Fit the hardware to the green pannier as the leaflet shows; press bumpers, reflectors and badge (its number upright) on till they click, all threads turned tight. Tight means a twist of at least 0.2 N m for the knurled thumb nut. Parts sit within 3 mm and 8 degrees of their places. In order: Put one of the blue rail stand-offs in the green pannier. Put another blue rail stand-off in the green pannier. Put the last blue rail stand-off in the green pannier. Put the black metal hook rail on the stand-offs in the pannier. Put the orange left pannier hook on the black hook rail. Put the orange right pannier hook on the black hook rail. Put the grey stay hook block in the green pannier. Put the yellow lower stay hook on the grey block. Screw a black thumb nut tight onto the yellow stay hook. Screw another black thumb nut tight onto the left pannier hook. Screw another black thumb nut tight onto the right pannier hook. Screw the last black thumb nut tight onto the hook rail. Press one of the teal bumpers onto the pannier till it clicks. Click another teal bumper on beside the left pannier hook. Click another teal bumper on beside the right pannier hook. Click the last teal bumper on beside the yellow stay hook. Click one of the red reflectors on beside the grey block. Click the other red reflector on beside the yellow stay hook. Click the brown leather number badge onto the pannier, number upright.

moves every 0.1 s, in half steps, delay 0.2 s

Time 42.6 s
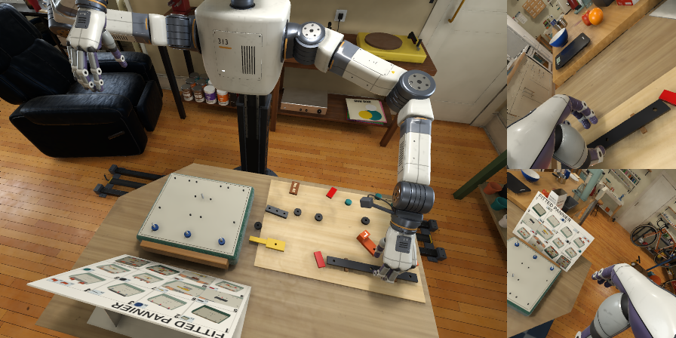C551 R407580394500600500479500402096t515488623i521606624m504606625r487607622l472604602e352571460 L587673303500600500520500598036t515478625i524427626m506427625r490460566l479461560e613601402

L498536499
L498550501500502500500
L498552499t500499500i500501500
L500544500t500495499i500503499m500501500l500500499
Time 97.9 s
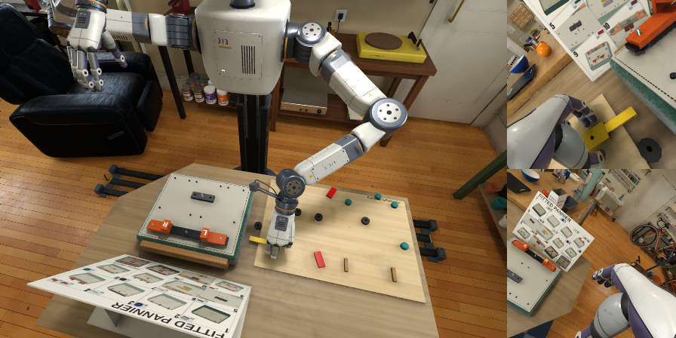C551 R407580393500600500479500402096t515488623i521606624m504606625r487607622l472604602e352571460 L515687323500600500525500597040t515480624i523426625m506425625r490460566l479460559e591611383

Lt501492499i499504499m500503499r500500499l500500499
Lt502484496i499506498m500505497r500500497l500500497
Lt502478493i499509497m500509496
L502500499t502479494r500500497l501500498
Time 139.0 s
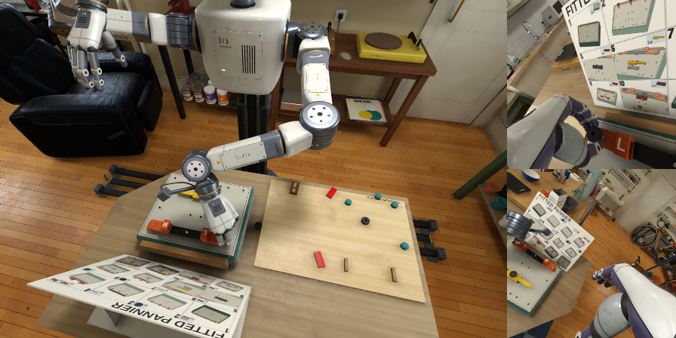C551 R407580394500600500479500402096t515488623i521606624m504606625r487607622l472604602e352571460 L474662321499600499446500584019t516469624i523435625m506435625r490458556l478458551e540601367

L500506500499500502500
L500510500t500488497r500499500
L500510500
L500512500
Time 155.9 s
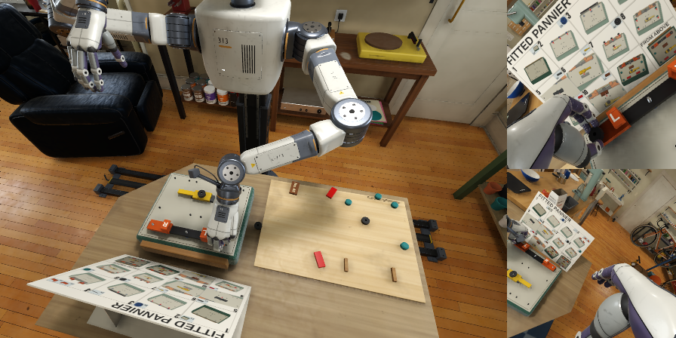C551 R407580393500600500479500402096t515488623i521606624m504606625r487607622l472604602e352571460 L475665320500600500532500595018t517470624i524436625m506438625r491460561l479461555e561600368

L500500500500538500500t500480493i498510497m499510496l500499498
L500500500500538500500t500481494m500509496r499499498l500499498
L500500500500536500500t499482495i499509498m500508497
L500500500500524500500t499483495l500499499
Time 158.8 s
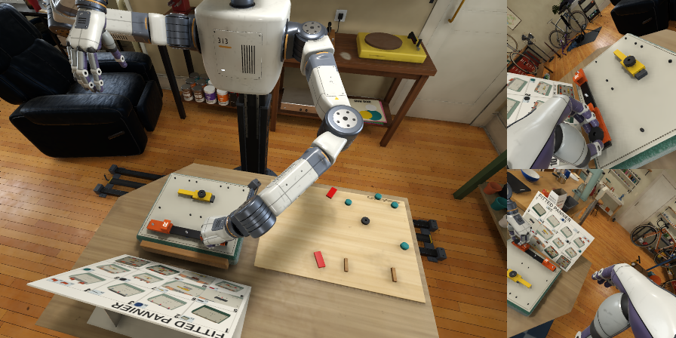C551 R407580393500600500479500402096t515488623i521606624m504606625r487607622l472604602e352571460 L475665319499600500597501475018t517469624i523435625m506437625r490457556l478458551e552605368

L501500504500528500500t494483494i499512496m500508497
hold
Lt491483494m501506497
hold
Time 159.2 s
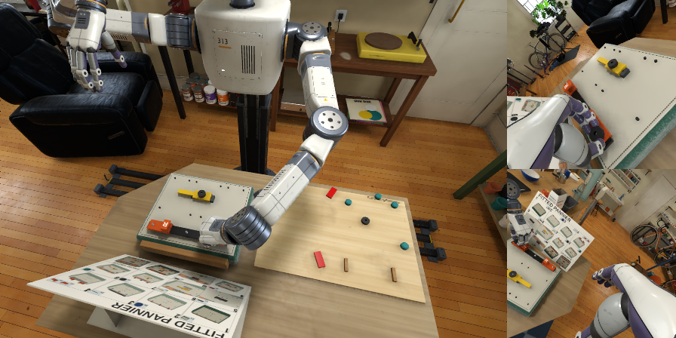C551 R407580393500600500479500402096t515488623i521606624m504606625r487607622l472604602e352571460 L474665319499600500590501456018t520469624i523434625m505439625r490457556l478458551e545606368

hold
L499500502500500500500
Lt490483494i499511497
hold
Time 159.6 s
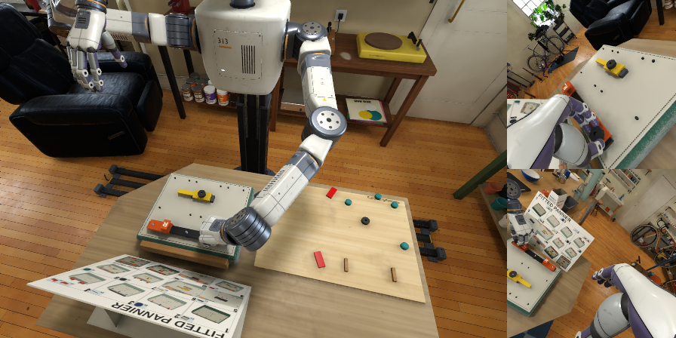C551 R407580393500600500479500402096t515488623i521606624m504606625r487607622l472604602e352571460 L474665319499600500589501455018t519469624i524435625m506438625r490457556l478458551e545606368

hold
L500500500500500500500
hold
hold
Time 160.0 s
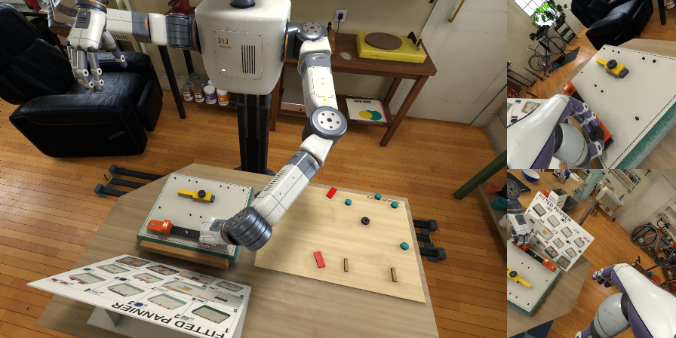C551 R407580393500600500479500402096t515488623i521606624m504606625r487607622l472604602e352571460 L474665319498600500590502456018t517470624i524435625m506438625r490457556l478458551e545606368

Lt500486495
hold
L501500502501502498500t500493498i499506499m500503499
L503500505499504496500t499500500i500501500m500499500
L502500507500504494500t500502500i500498500m500498500
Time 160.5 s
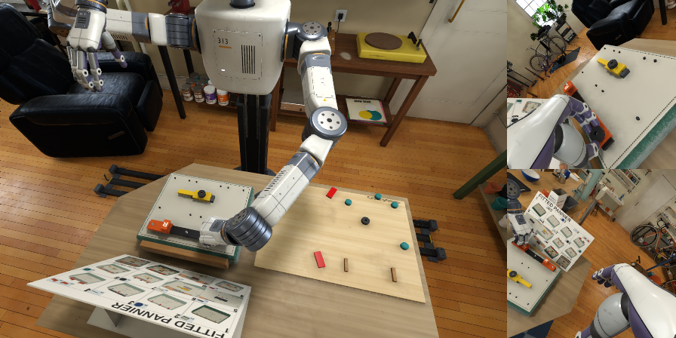C551 R407580393500600500479500402096t515488623i521606624m504606625r487607622l472604602e352571460 L474665319498600500590502456017t510468623i524435625m506439625r490457556l478458551e545606368

L502500507499504496500t500504500i500496500m500495500
L507488506501500498500t501507500i500494499m501490499r500501502l500501501
L515466506501496498500t503506501i499495500m501489500r500503503l501502505
L537452510501486498500t503508501i499495500m501487500r500502506
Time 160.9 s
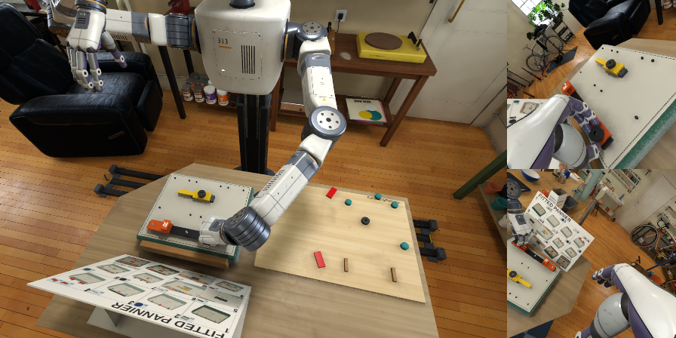C551 R407580393500600500479500402096t515488623i521606624m504606625r487607622l472604602e352571460 L475665319500600500589500455026t510473623i525430625m506435625r490457556l478459551e545605368

L567456511500472500500t503506501m500493500r500501504l500501503
L591474516500462500500m500498500l500500502e635486521
L603488519500458500500m500502500r500500502l500500502e638486532
L602494520502458501500t501501500e628488542
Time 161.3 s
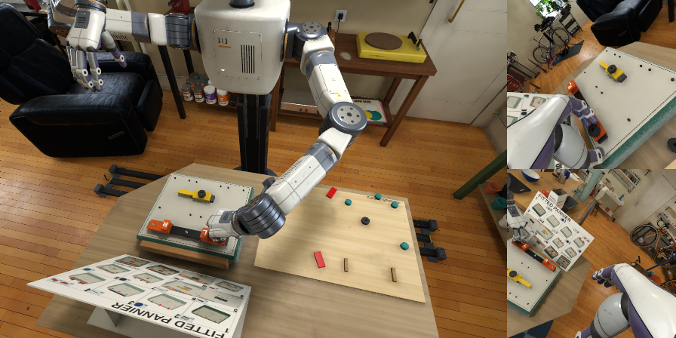C551 R407580394500600500479500402096t515488623i521606624m504606625r487607622l472604602e352571460 L484657321500600500594500467041t514480624i524425625m507423625r490459561l478461556e557603368

L602498520502458501500r500500502l500500502e619488550
L600500522502458501500r500500502
L600500520500458500500r500500502l501500502
L602502520500458500500r500500502
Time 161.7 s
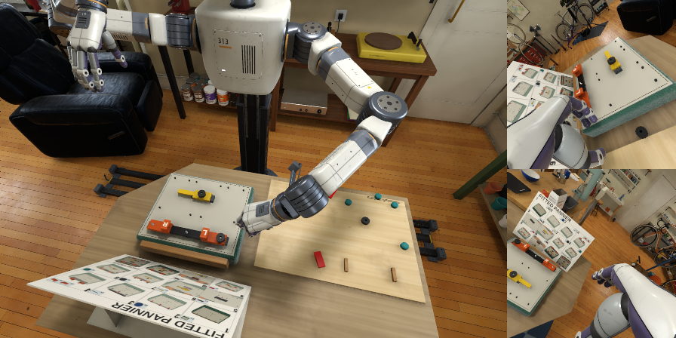C551 R407580393500600500479500402096t515488623i521606624m504606625r487607622l472604602e352571460 L506656325500600500600500499041t515481624i524425625m507425625r490459564l478461558e588600378

L603500519500458500500
L600500520502458501500
L600500520502460501500
L600500520501458498500
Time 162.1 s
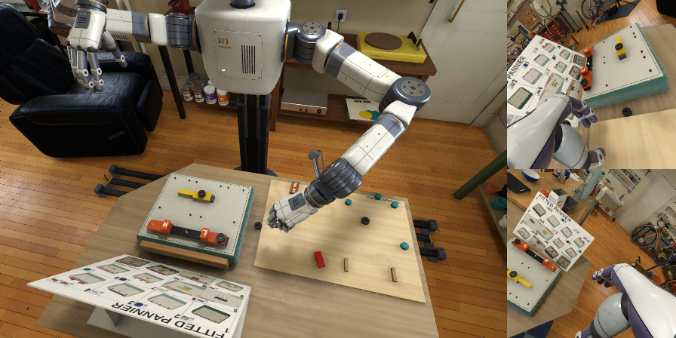C551 R407580393500600500479500402096t515488623i521606624m504606625r487607622l472604602e352571460 L527656329500600501596500528041t515481624i524425625m507425625r490459566l479461560e606597392

L600500520501458498500e559474575
L600500520501458498500
L602500520500458500500
L602500520500458500500
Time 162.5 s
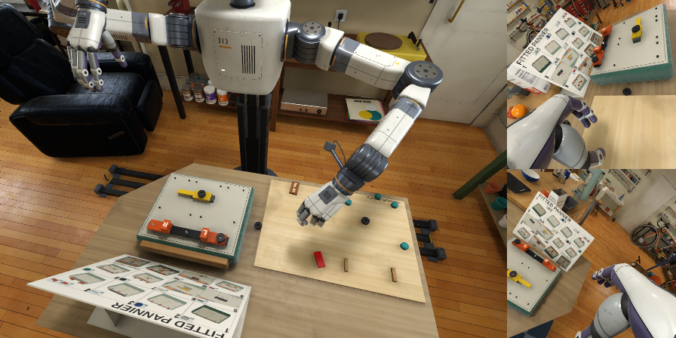C551 R407580393500600500479500402096t515488623i521606624m504606625r487607622l472604602e352571460 L547656333500600501584499554041t515481624i524425625m507425625r490459566l479461560e617593407

L602500520500458500500
L598502519500460500500
L600508522502458499500
L598516519502458499500
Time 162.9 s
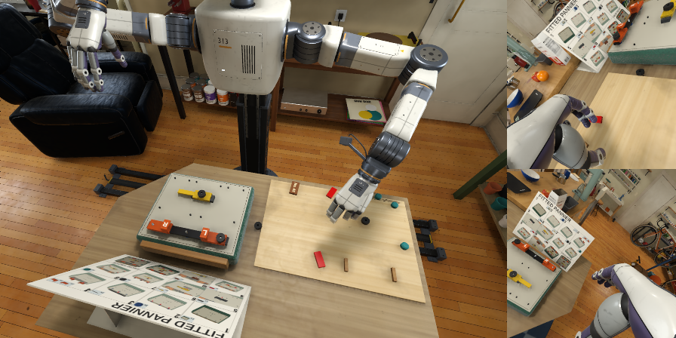C551 R407580394500600500479500402096t515488623i521606624m504606625r487607622l472604602e352571460 L564656337500600501568499573041t515481624i524425625m507425625r490459566l479461560e623590419

L596528519501458498500
L587546516500458500500
L578564516500458500500
L563570512500464500500
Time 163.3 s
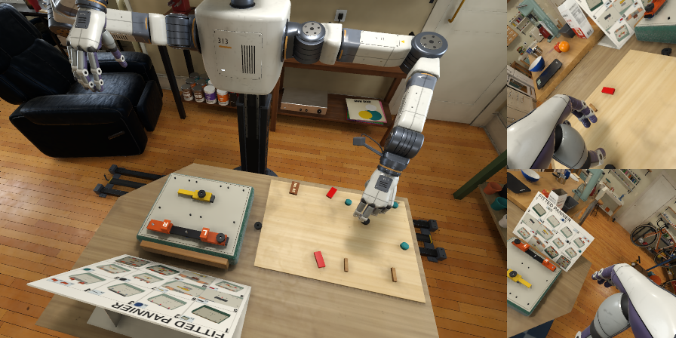C551 R407580394500600500479500402096t515488623i521606624m504606625r487607622l472604602e352571460 L585661341500600502541499591041t515481624i524425625m507425625r490459566l479461560e628586433

L547564510501474498500
L528544505501486498500
L512522503
L504506501498498499500
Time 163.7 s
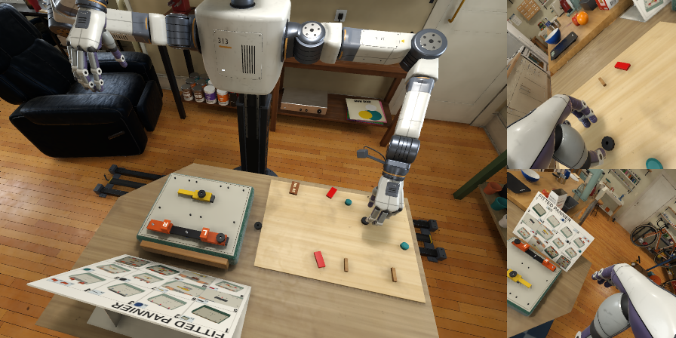C551 R407580393500600500479500402096t515488623i521606624m504606625r487607622l472604602e352571460 L595674343500600502523498597041t515481624i524425625m507425625r490459566l479461560e628586433

hold
hold
L498518499
L498536499498500499500
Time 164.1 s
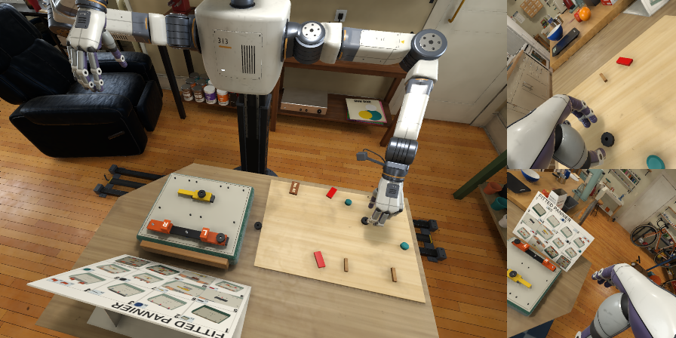C551 R407580394500600500479500402096t515488623i521606624m504606625r487607622l472604602e352571460 L596674343500600501522499598041t515481624i524425625m507425625r490459566l479461560e628586433

L498550501
L500552500498500499500t500499500
L500544500t501494500i500503500m500502500r500500499l500500499
L500532500t500495500i500505500m500504500r500501500l500501500
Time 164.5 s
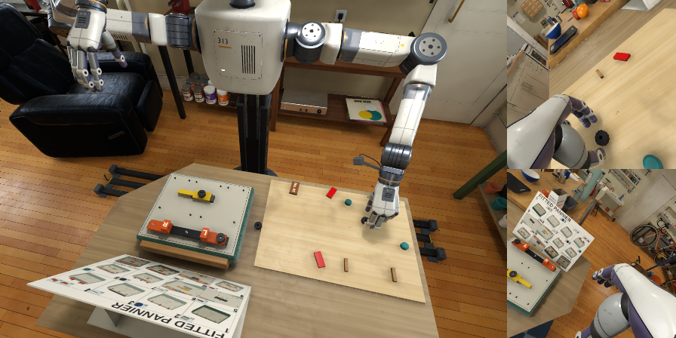C551 R407580393500600500479500402096t515488623i521606624m504606625r487607622l472604602e352571460 L595683343500600500522500598041t515481624i524425625m507425625r490459566l479461560e627588430

L500514500t500489500i500512500m500512500
Lt500499500i500501500m500501500r500500501
Lt501493498i500503499m500502499r500499499l500499499
L502502501500498500500t501487497i499506498m499505498r500500497l501500497
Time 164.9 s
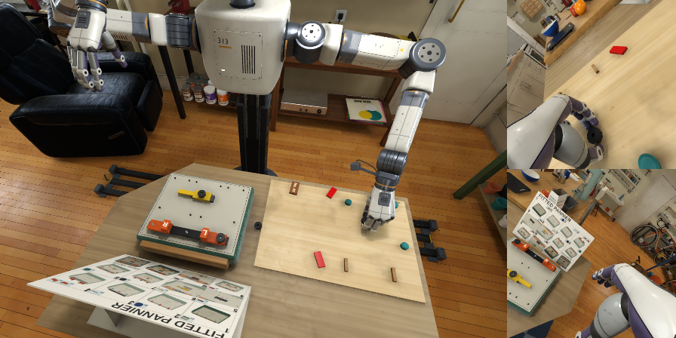C551 R407580394500600500479500402096t515488623i521606624m504606625r487607622l472604602e352571460 L595687343500600500522500598025t515473625i524433626m507433625r490460566l479462560e627590428

L502500501500500500500t501485496i499508498m499508498r500500497l501500497
L500496500i499507499r500500497l501500497
L500472500r500500497l501500497
L500446500t501489497r500500497
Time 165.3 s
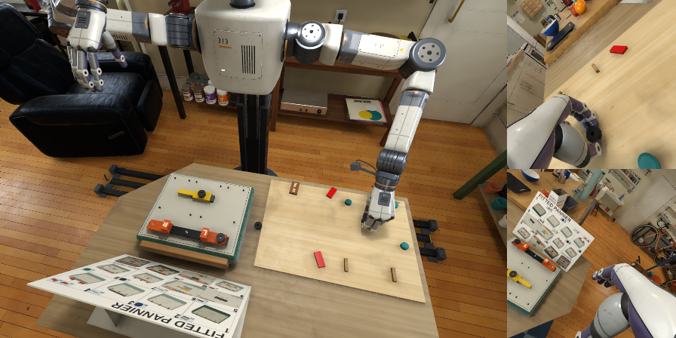C551 R407580393500600500479500402096t515488623i521606624m504606625r487607622l472604602e352571460 L596687344500600500522500598020t515469623i523434625m506434625r490460563l479461556e627590428

L500434500r500500497l500500498
L500444500r500500497l500500498
L500466500
Lr499499498l500499499
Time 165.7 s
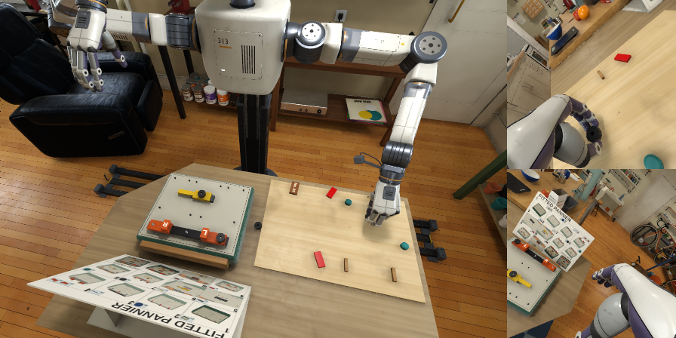C551 R407580394500600500479500402096t515488623i521606624m504606625r487607622l472604602e352571460 L596676344500600500522500598020t515469623i523435625m506434625r491460559l479461553e628586433

hold
hold
Lr500499499l500499499
L498474499
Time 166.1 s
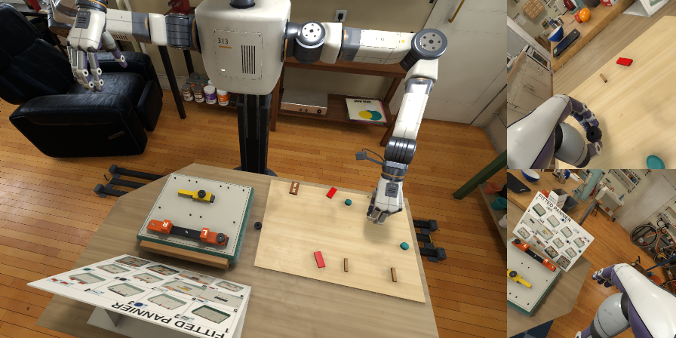C551 R407580393500600500479500402096t515488623i521606624m504606625r487607622l472604602e352571460 L596674344500600500522500598020t515469623i523435625m506434625r490459557l479460552e628586434

L498430499
Re501500498 L501404498r500498499l500499499e506488539
L500412500
L500438500
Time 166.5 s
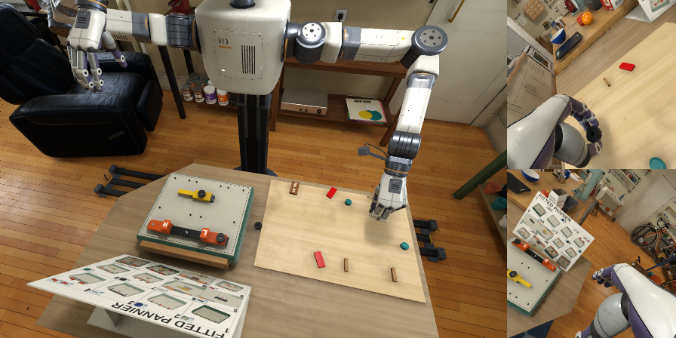C551 R407580393500600500479500402096t515488623i521606624m504606625r487607622l472604602e352571460 L596664343500600500522500598020t515469623i523435625m506434625r490458556l478459551e629584438

L499472502
L500494500
hold
hold
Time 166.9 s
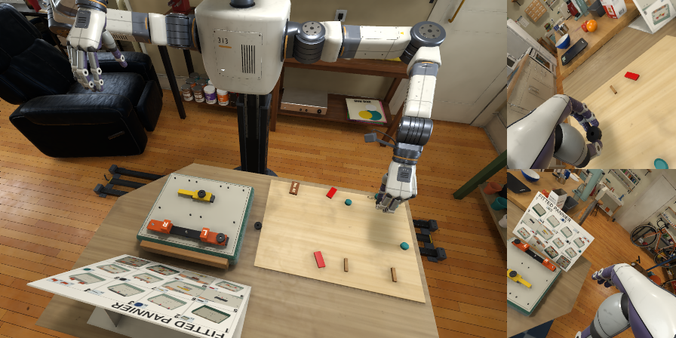C551 R407580393500600500479500402096t515488623i521606624m504606625r487607622l472604602e352571460 L595656344500600500522500598020t515469623i523435625m506434625r490457556l478458551e629584441

B500499500
B500490500
B500475500
B500460500
B500453501
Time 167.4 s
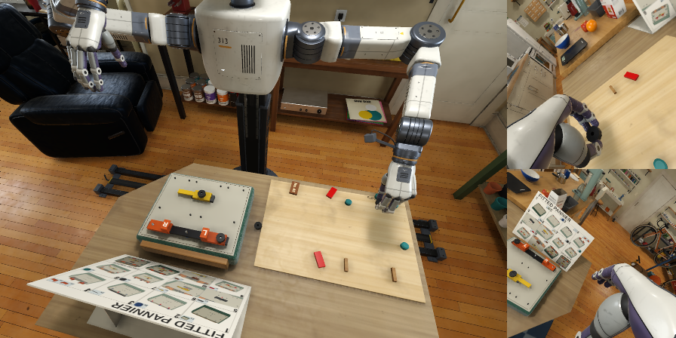C551 R406580394499600500479500402096t515488623i521606624m504606625r487607622l472604602e348571461 L594656344500600500522500598020t515469623i523435625m506434625r490457556l478458551e625584442

B500454501
B500462500
B500478500
hold
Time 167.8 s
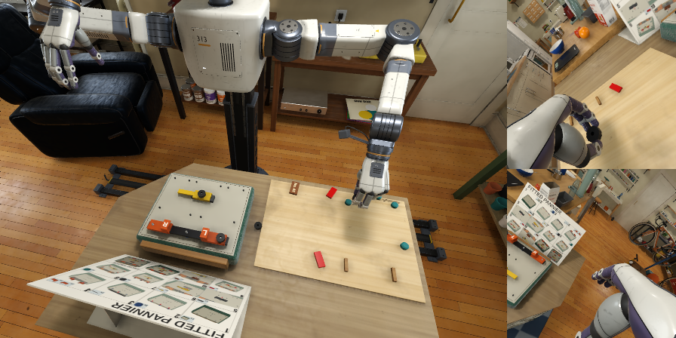C551 R384580398501600500479500402096t515488623i521606624m504606625r487607622l472604602e329571465 L573655349501600500522500598020t515469623i523435625m506434625r490457556l478458551e606584446

hold
hold
hold
hold
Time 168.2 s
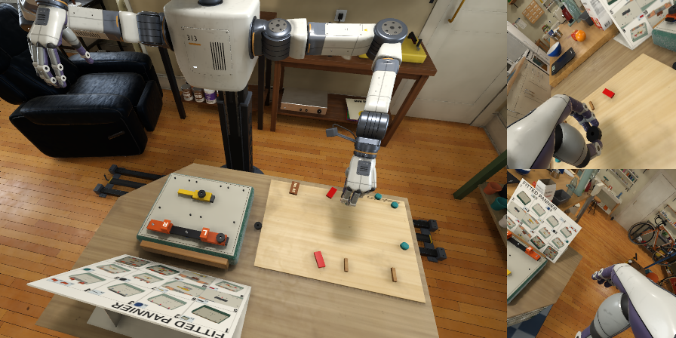C551 R383580398500600500479500402096t515488623i521606624m504606625r487607622l472604602e328571465 L572656349500600500522500598020t515469623i523435625m506434625r490457556l478458551e605584446

Lt500489497m501505498
hold
hold
hold
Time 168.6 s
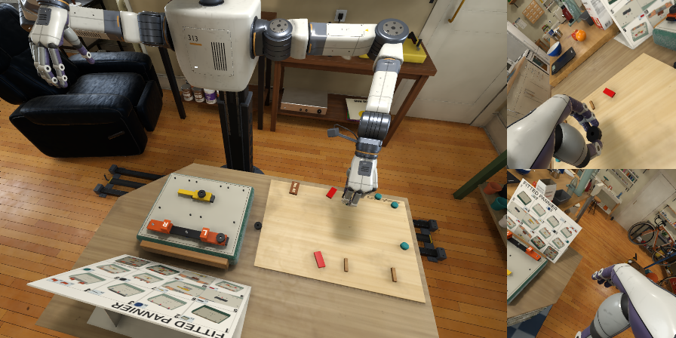C551 R382580399500600500479500402096t515488623i521606624m504606625r487607622l472604602e327571465 L571656349500600500522500598020t515469623i523435625m506434625r490457556l478458551e605584446

hold
hold
L472498497500498500500
L442500493
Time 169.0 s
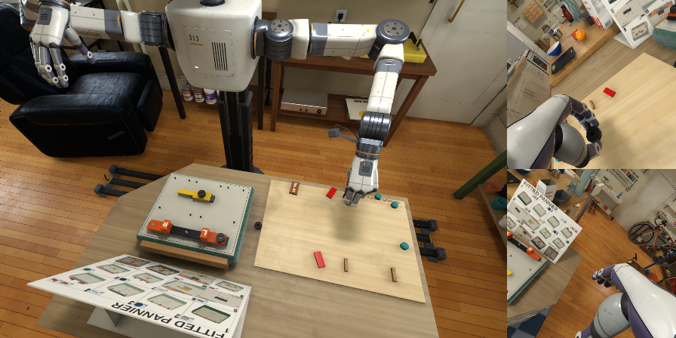C551 R383580399500600500479500402096t515488623i521606624m504606625r487607622l472604602e327571465 L571656349500600500522500598020t514469623i523435625m507433625r490457556l478458551e605584446

L412502489500496500500
L393500489500494500500
L381500487500494500500
L379498487498494499500
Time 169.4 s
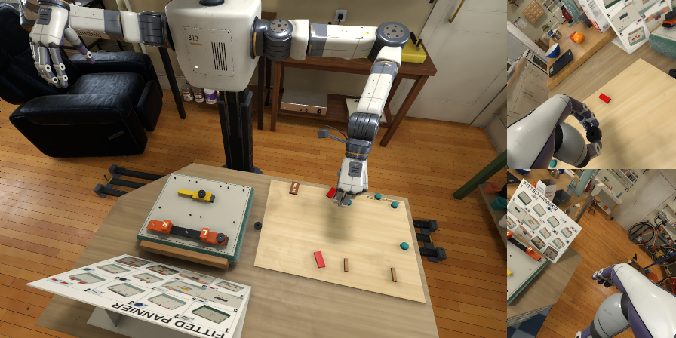C551 R383580399500600500479500402096t515488623i521606624m504606625r487607622l472604602e327571465 L559656348500600500520500598020t514469623i523435625m507433625r490457556l478458551e603586439

L380498485498494501500t502489497i499506498
L382500485499494502500
L381502487500494500500e458524406
L381500487500494500500
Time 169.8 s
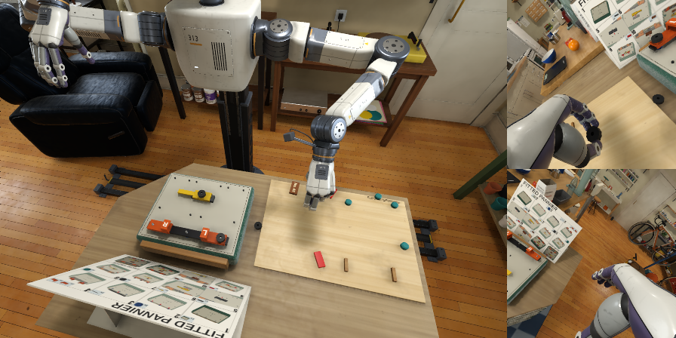C551 R383580399500600500479500402096t515488623i521606624m504606625r487607622l472604602e327571465 L535656345499600499516501599020t514469624i523435625m507433625r490457556l478458551e598591423

L379498487
L381500487500496500500
L381500487500494500500
L382500485499494502500
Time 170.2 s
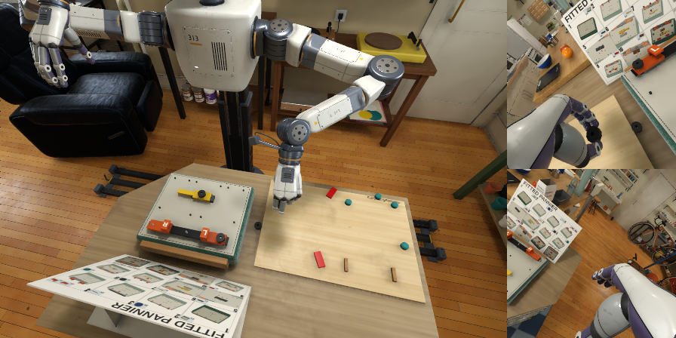C551 R383580399500600500479500402096t515488623i521606624m504606625r487607622l472604602e327571465 L512656342499600499512501599020t515469624i523435625m507434625r490457556l478458551e587596404

L381500487498494501500e406520417
L381500487498494499500
L381498487498494499500
L379498487499494502500t503489497
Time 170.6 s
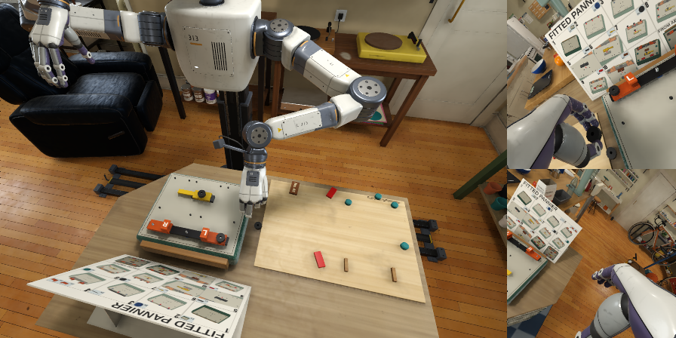C551 R383580399500600500479500402096t515488623i521606624m504606625r487607622l472604602e327571465 L488656340499600499508501600020t515469624i523435625m507434625r490457556l478458551e569601388

L381500487499494502500e387514450
L381500487500494500500e386504455
L383500488498494499500
L381500487498494499500
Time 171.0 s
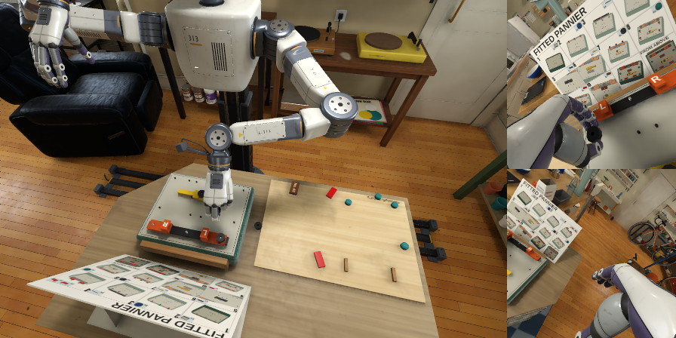C551 R383580399500600500479500402096t515488623i521606624m504606625r487607622l472604602e327571465 L465656337498600499504501600020t516469624i523435625m507434624r490457556l478458551e546604377

L381500487499494502500
L381500487499494502500e378502491
L383506488e378500499
L390510487498496501500e383498506
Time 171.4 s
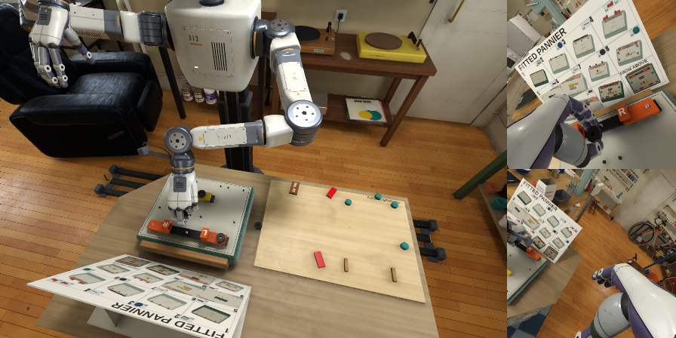C551 R383580399500600500479500402096t515488623i521606624m504606625r487607622l472604602e327571465 L441656335498600499499501600020t516469624i523435625m507434624r490457556l478458551e522606373

L416524490498496501500e410510513
L448534495
L478528496
L494514498t500488497m499505499
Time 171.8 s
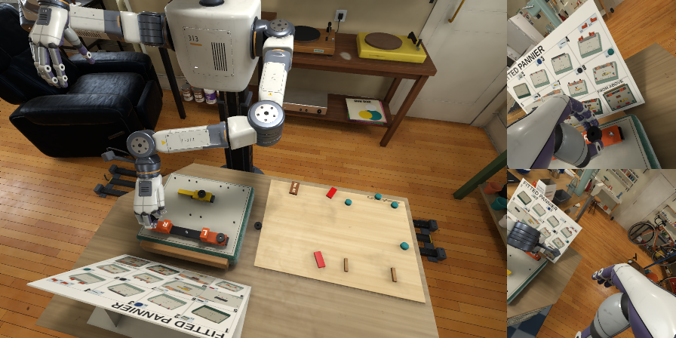C551 R382580399500600500479500402096t515488623i521606624m504606625r487607622l472604602e327571465 L422659332498600498497502600020t516469624i523435625m507434624r490457556l478458551e503607375

hold
hold
hold
hold
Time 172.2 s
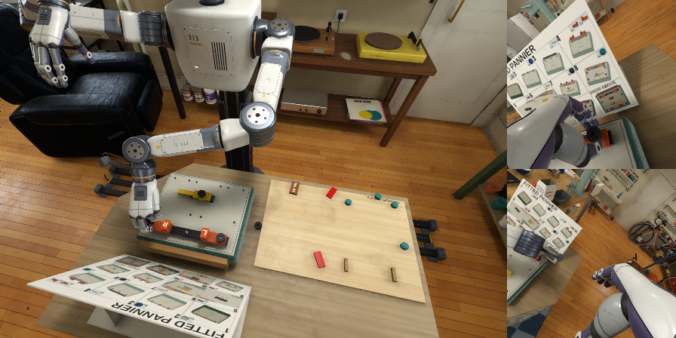C551 R383580399500600500479500402096t515488623i521606624m504606625r487607622l472604602e327571465 L420662332498600498496502600020t515469624i523435625m506434625r490457556l478458551e502608376

L502504499502498499500
L504508499
L502512499502500499500
L500512500
